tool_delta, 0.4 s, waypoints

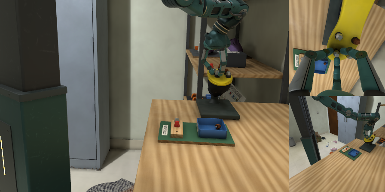R 288 201 1170, 11 99 8, 95 -8 -31, 23, tips 0 -20 152, 17 10 152, -17 10 153. Base. Camera 1207, 0 25 97, 100 -1 0

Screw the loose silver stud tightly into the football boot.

R499500500500500501492t500504500i497498500m505497500 B500500500
